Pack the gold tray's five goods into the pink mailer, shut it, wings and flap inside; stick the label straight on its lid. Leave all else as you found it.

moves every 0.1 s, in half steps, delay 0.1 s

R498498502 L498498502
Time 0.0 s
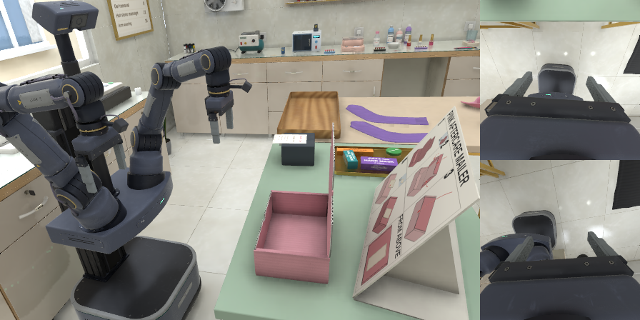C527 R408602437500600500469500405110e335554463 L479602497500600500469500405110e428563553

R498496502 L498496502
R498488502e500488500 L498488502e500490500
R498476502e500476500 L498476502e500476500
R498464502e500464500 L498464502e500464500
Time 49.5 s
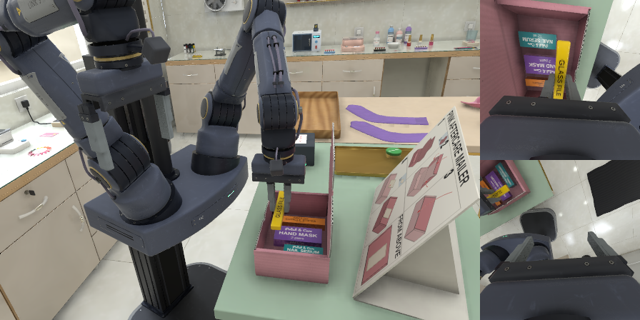C527 R458553368500600500445500417110e395506414 L515614410500600500403500522021e514516478

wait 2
L501500506
hold
L501498504
hold
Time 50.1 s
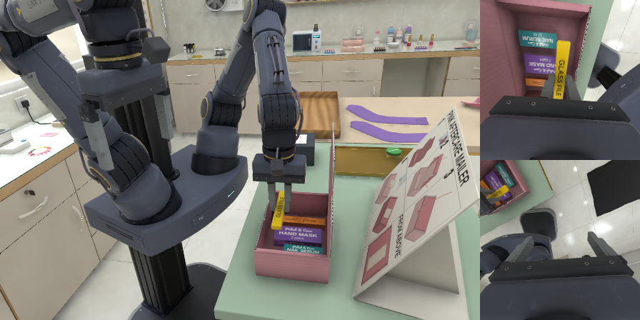C527 R458553368500600500445500417110e395506414 L515614410500600500403500522021e514516478

hold
L498520502
L498544502
L500556502
L500554502
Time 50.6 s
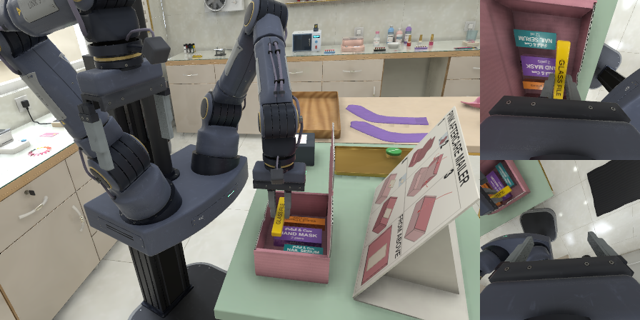C527 R458553368500600500445500417110e395506414 L515622410500600500403500523021e515518475

L498544502
L498530502
L498514502
hold
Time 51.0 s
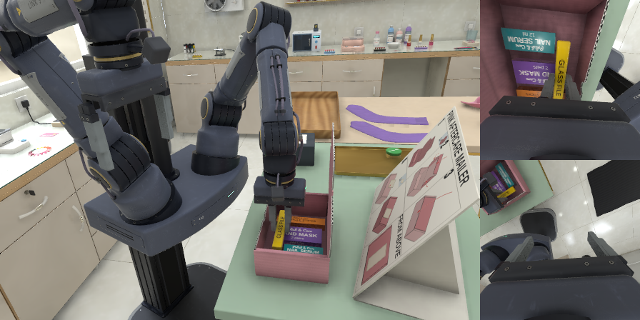C527 R458553368500600500445500417110e395506414 L515629410500600500403500522021e516521471

hold
L500498502
L500500502500500500510
hold
L498498502
hold
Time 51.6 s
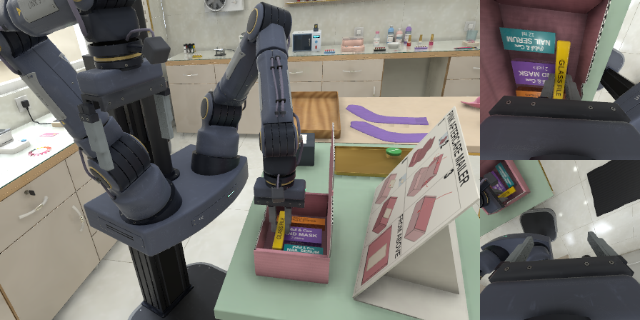C527 R458553368500600500445500417110e395506414 L515630410500600500403500522021e516521471

hold
hold
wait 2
L500476502
L501450504
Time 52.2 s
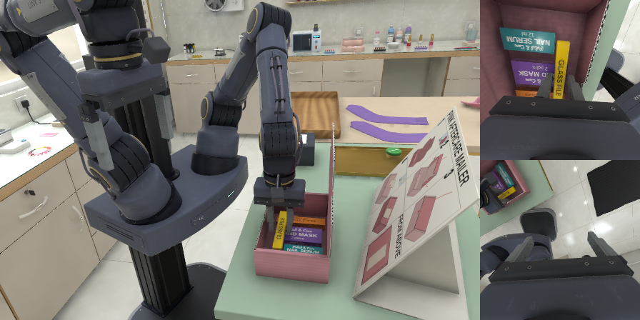C527 R458553368500600500445500417110e395506414 L515630410500600500403500522031e516521471

L505422513
L512414530500498500500
L527436566500492500500
L538470603500488500540
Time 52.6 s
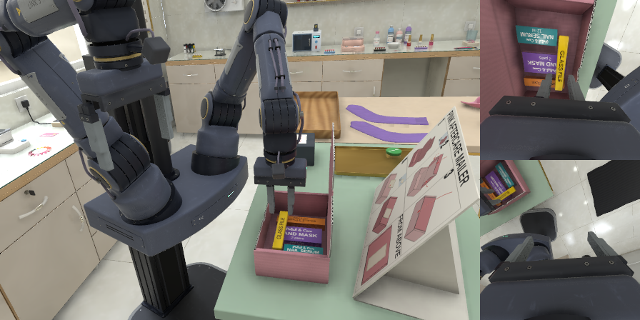C527 R458553368500600500445500417110e395506414 L516615413500600499402500522031e514515480

L541490622500486500540
L536496626502484500540
L530498627502482500540
L528498627500482500540
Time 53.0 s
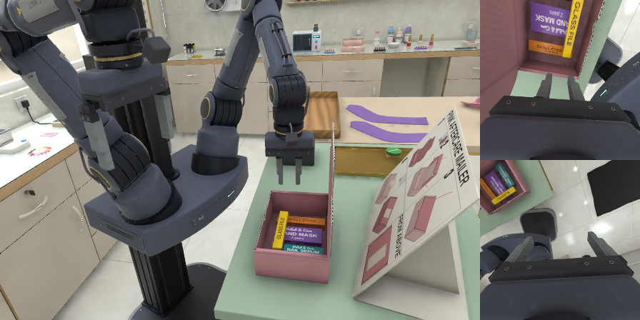C527 R458553368500600500445500417110e395506414 L524611437500600499401500512036e513508502

L529500625500482500500
L533500624502482502500
L546500617502480502500
L561502611502478500500
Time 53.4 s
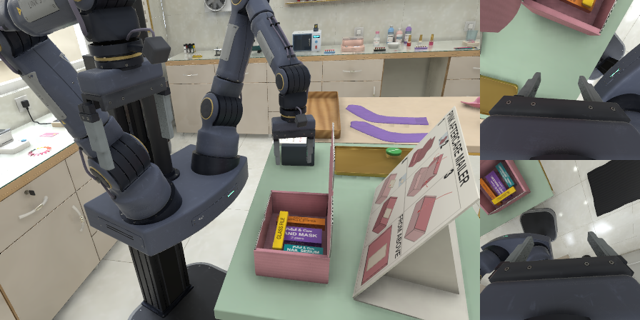C527 R458553368500600500445500417110e395506413 L532611468499600499400499496076e503505526

L579506595502480500500
L595508582502480500500
L610512567502480500500
L619512551502480498500
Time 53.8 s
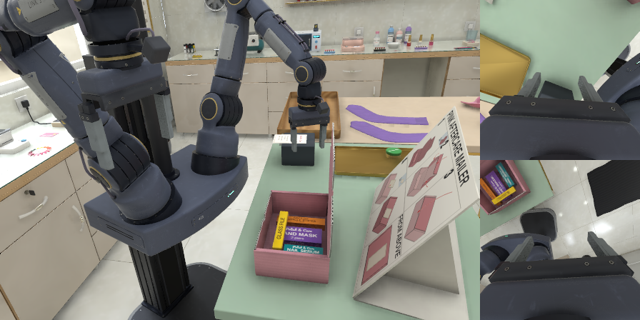C527 R458553368500600500444500417110e395506413 L550613488499600500402499480076e505506528

L623512540500482498500
L625512536500482498500
L624514534502482498500
L626514533502482498500
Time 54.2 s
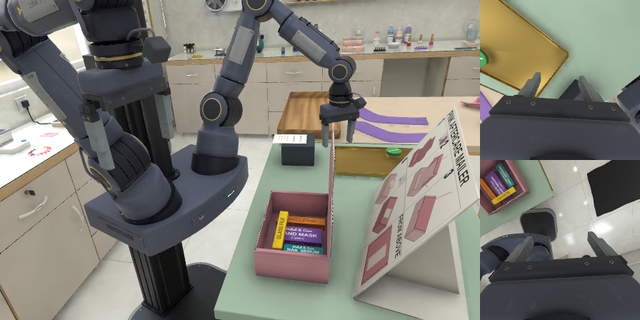C527 R458553368500600500445500417110e395506414 L573615496499600499405499469076e516510523

L624514532500484498500
L622512530500484498500
L624512530500482498500
L617512529500482498500
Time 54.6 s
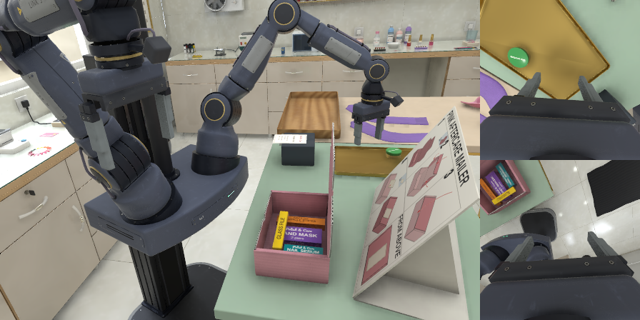C527 R458553368500600500445500417110e395506414 L603618504500600500411499455076e537524517

L592512523500486500500
L560508515500492498500
L529502505
L508498500
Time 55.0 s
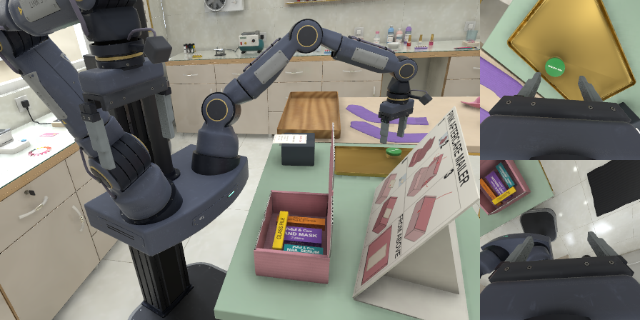C527 R458553368500600500445500417110e395506414 L620621509500600499415499447076e547536516

hold
hold
hold
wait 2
L497498496
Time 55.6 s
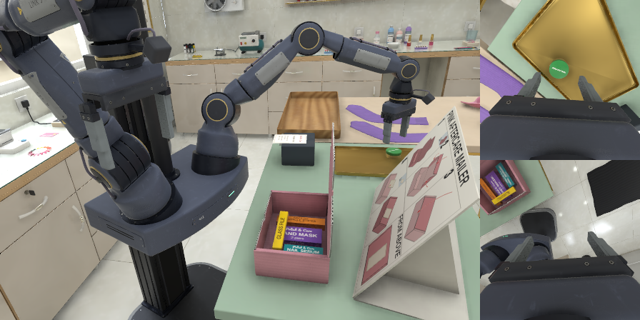C527 R458553368500600500445500417110e395506414 L621621509500600499415500447076e547536516

hold
hold
hold
L500514500500500500492
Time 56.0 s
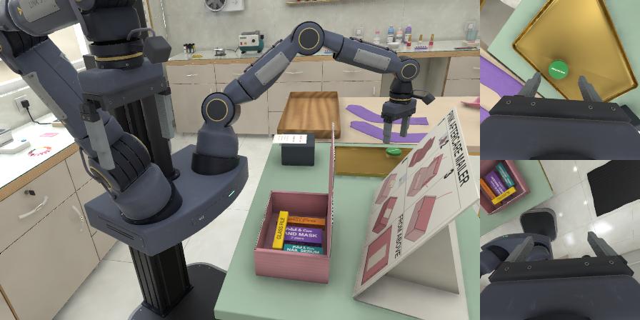C527 R458553368500600500445500417110e395506414 L621621509500600499415500447076e547536516

L502532500
L502544502
L500546502
L498544500
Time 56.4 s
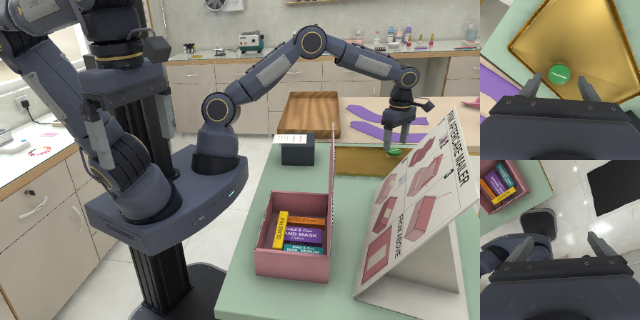C527 R458553368500600500445500417110e395506414 L621628509500600500415500447068e549538515

L498534500
L498520500
hold
L498498500
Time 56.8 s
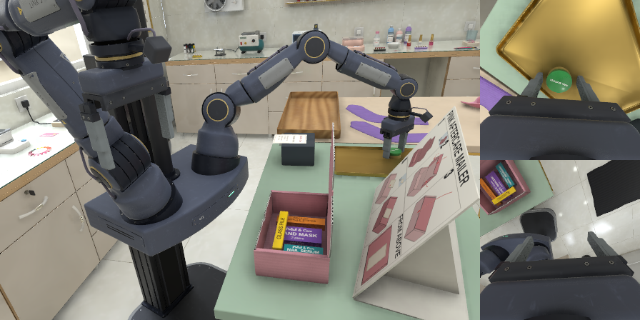C527 R458553368500600500445500417110e395506414 L621635509500600499415500447068e551542515

L498498500500500500473
hold
hold
hold
hold
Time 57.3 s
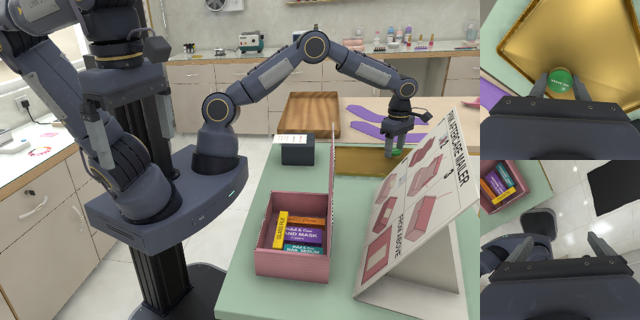C527 R458553368500600500445500417110e395506414 L621635509500600499415500447048e551542515

hold
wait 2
L498476500
L496450501
L491422498500498500500
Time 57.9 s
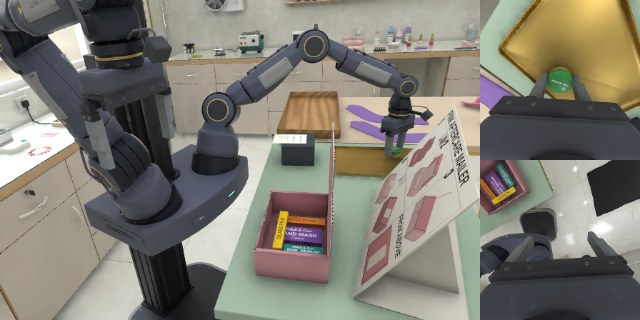C527 R458553368500600500445500417110e395506414 L621630509500600499415500447048e549539515

L478412490500496500500
L447424475500492500500
L415450459500488500500
L395472449500484500500
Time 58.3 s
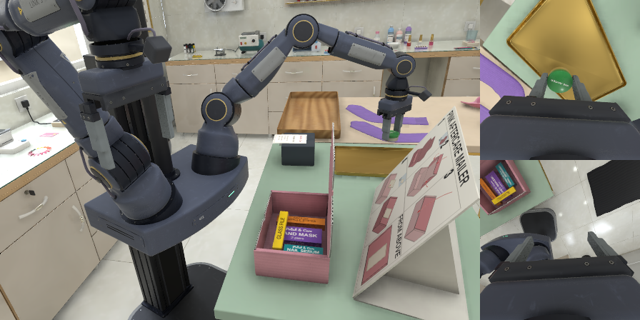C527 R458553368500600500444500417110e395506414 L611615503501600499418500443048e539526515

L390488445500484502500
L388494446500484502500
L386494446500482502500
L388494448500482502500
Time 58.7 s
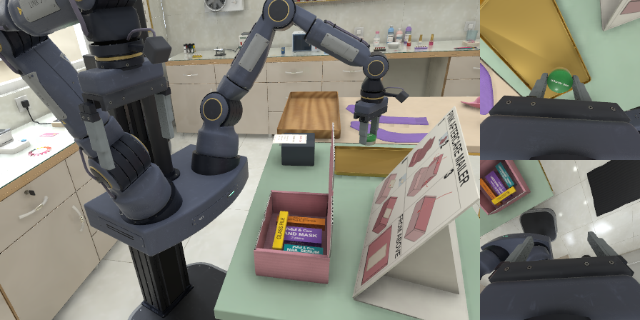C527 R458553368500600500444500417110e395506414 L587613491501600500426500432048e524514515

L390496445500484502500
L388496444500484500500
L388494446500482500500
L388494446498482500500
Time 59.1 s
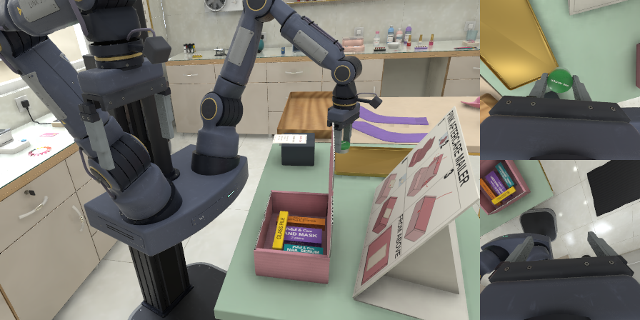C527 R458553368500600500445500417110e395506413 L563612479501600500436501423048e512507517

L392496445498484502500
L396496434500482502500
L405496426500480502500
L414498412500478500500
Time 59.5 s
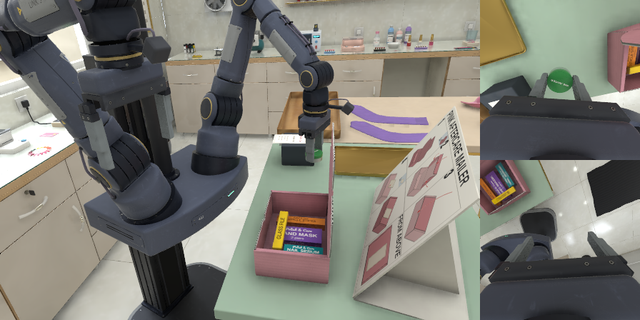C527 R458553368500600500444500417110e395506413 L543612466500600500445501416048e507506518

L427500406498478500500e494496436
L441500393498478500500e497502419
L452502387498478500500e499510409
L464504385498478502500
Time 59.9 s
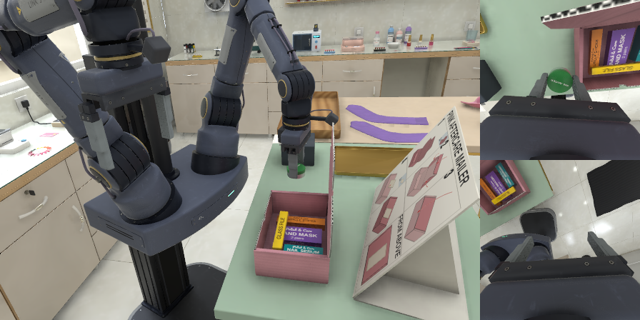C527 R458553368500600500444500417110e395506413 L529612444501600500460501408048e506505505

L472502383498478500500
L486504381500482500500
L497508387500486500500
L504508412498490500500
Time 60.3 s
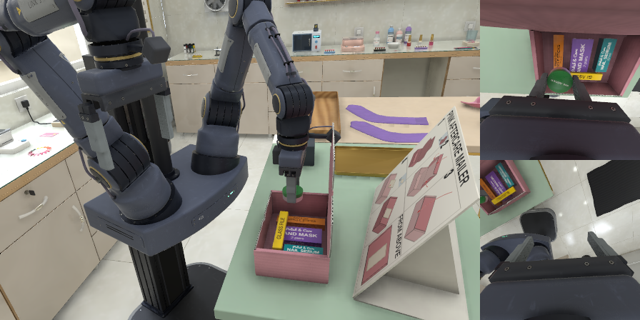C527 R458553368500600500444500417110e395506414 L524613416500600501475501403048e505512478

L507504442
L507500472
hold
hold
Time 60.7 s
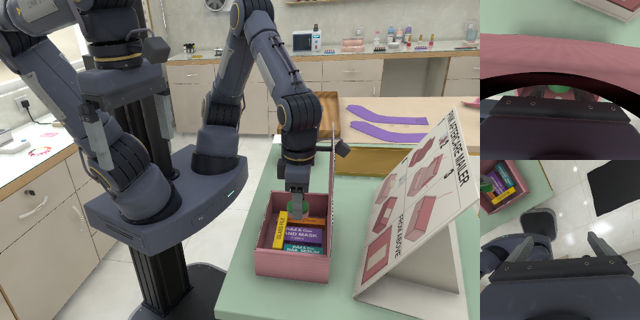C527 R458553368500600500445500417110e395506414 L525614407500600500477500403048e506515472

hold
L500500502500498500500
hold
hold
hold
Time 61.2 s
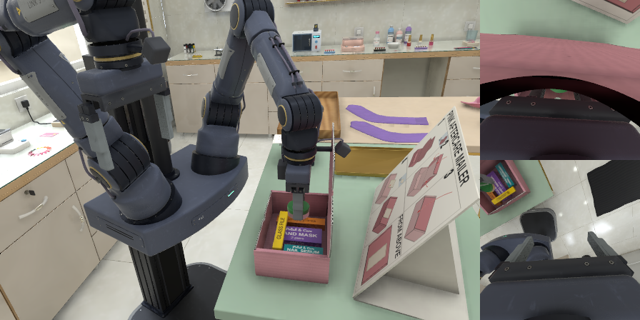C527 R458553368500600500445500417110e395506414 L525614407500600500477500403048e506515472

hold
hold
L501498506
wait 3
L510508500
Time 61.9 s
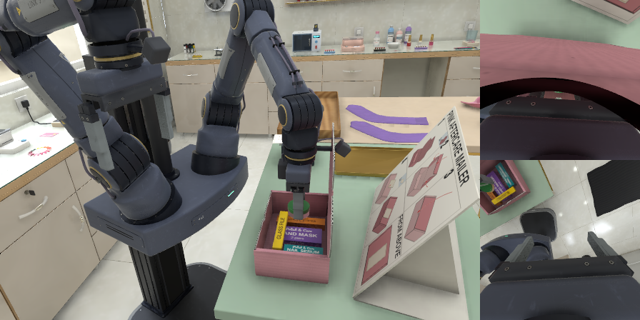C527 R458553368500600500445500417110e395506414 L526614408500600500477500403048e506515472

L520520498
L518538499
L508550500
L502546502
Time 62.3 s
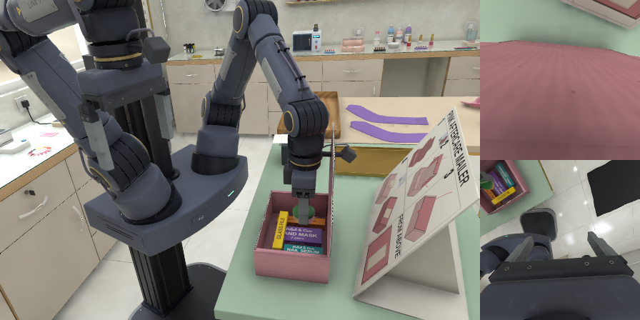C527 R458553368500600500445500417110e395506414 L529620407500600500477500403048e509519468

L498534502
L498526502
L498520502
L500512502
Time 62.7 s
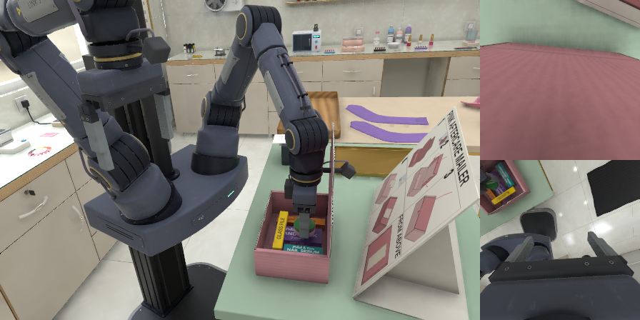C527 R458553368500600500445500417110e395506414 L529628407500600500477500403048e509521466

hold
hold
L498498502
L498498502500500500511
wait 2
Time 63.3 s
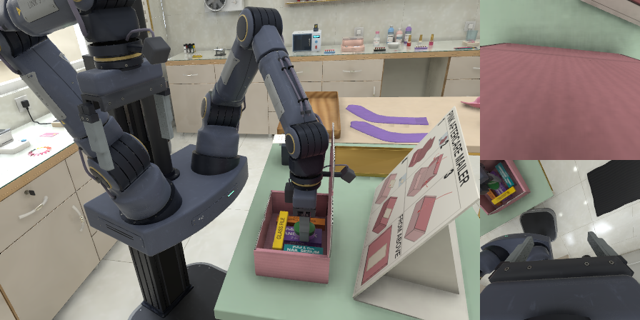C527 R458553368500600500445500417110e395506414 L529629407500600500477500403048e510521465

hold
hold
hold
L493478505
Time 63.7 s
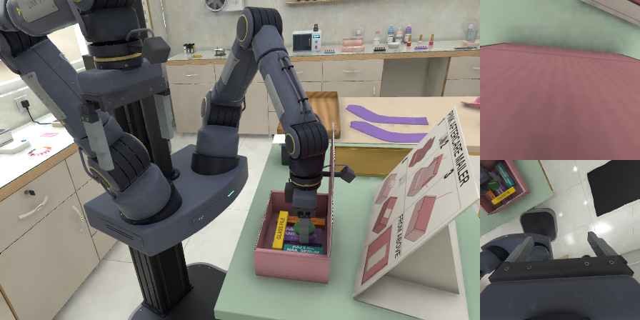C527 R458553368500600500445500417110e395506414 L529629407500600500477500403059e510521465

L485452507
L478428510
L476414515500504500471
L481402530500518500500
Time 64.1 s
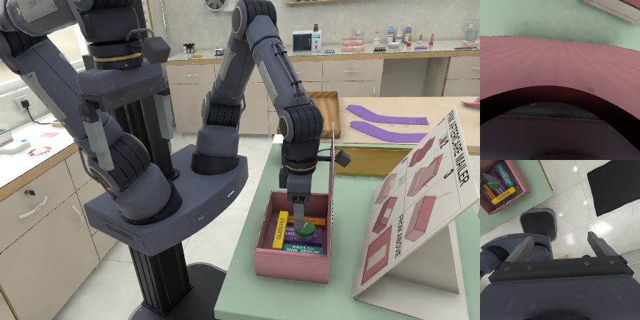C527 R458553368500600500445500417110e395506414 L525615409500600500476500403059e506515473

L488398547500530500500
L497396562500540500500
L501396571500548500500
L503400573500550500500
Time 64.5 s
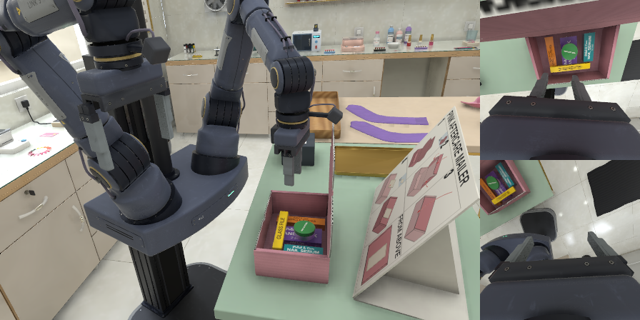C527 R458553368500600500445500417110e395506414 L523596419500600499454499411040e504508487

L505402572502550500500
L504424556502540500500
L501448538502528500500
L500474520
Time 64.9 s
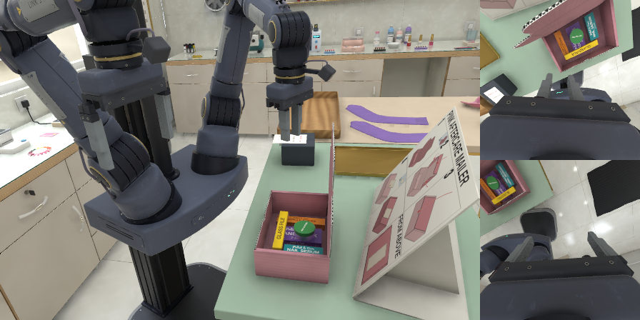C527 R458553368500600500445500417110e395506413 L524577432500600499428500430030e502504505

hold
L500500502500502500500
L500500502
hold
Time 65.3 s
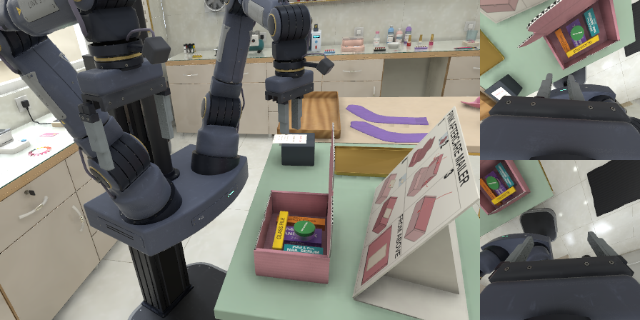C527 R458553368500600500444500417110e395506413 L524576433500600500425500433030e502504508

B500499501
B498495508
B495487522
B493477537
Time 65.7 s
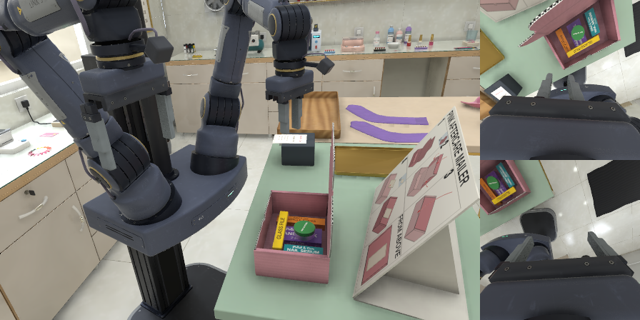C527 R459553368500600500446500416110e395506413 L524576434500600500427500432030e501504508

B491467551
B489461560
B488458567
B487456571
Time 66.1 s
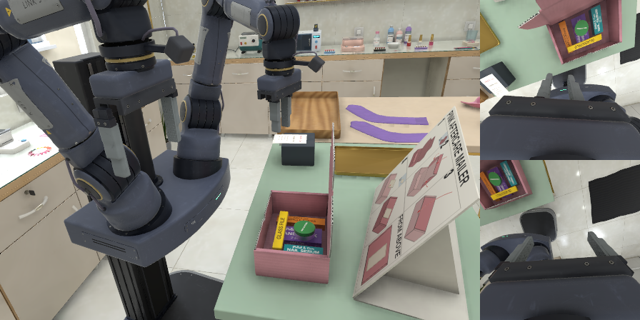C527 R466553361500600500463500407110e395506393 L517575439500600500441500420030e480504507

B488456569
B489459564
B490465555
B491473544
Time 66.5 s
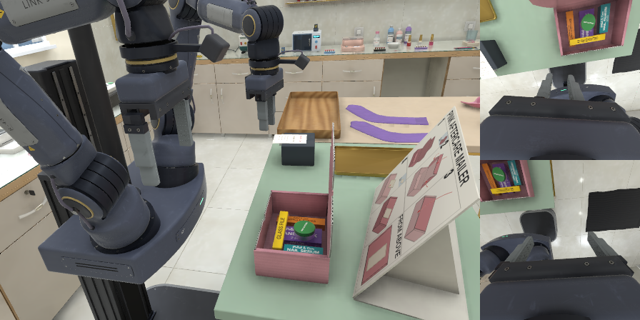C527 R473553356500600500479500402110e398506378 L511575442501600500455500410030e465504504

B494481531
B497491514
hold
hold
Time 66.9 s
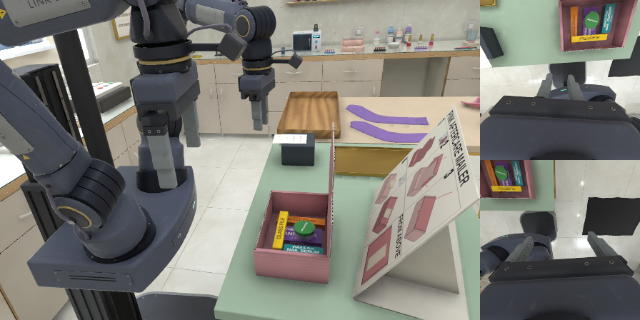C527 R476553355500600500487500401110e400506368 L508575443501600500462500407030e455504500

hold
hold
hold
hold
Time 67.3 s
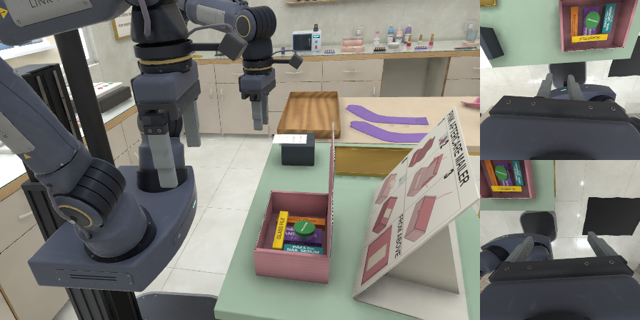C527 R477553355500600500487500401110e400506369 L508575443501600500462500407030e455504500

hold
R498504502e500506500 L498504502e500506500
R498518502e500518500 L498518502e500518500
R498532500e500532500 L498532500e500532500
R498544500e498540500 L498544500e502540500
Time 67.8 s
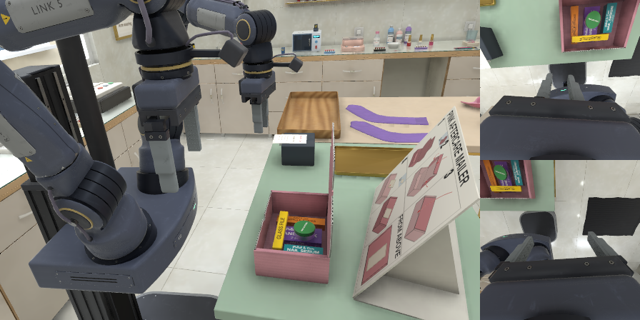C527 R477556356500600500487500401110e400507369 L508578443501600500462500407030e455505500

R498550502e498542500 L498550500e502542500
R498546502e498542500 L498546502e500542500
R496542501e500542500 L498542502e500542500
R496538501e500542500 L498538502e498540500
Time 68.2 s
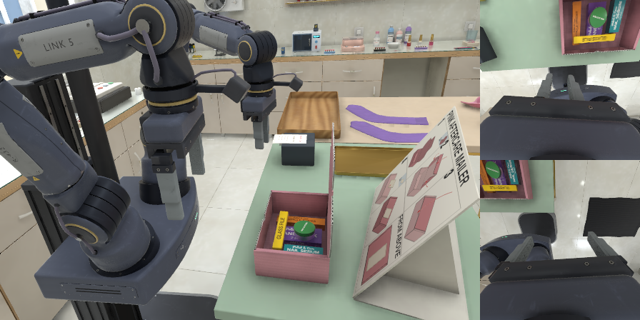C527 R477568355500600500487500401110e400519369 L508590443500600500462500407030e455517500

R498538502e500540500 L498540500e500540500
R498536502e500540500 L498536500e500540500
R498538500e500540500 L498538502e500542500
R498538500e500542500 L496538503e498542500
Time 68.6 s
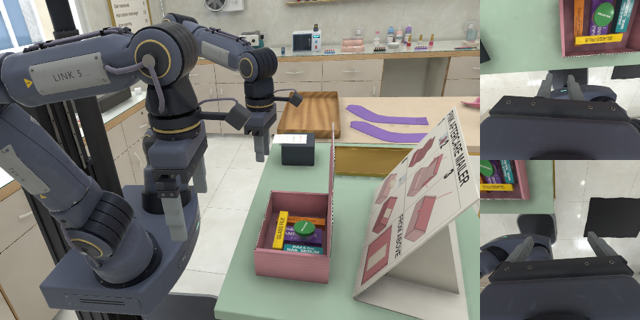C527 R477576356500600500487500401110e400525369 L508598443501600500462500407030e455523500

R498534502e502542500 L496534501e498542500
R498522502e502538500 L498522500e498538502
R498508500
L498502502
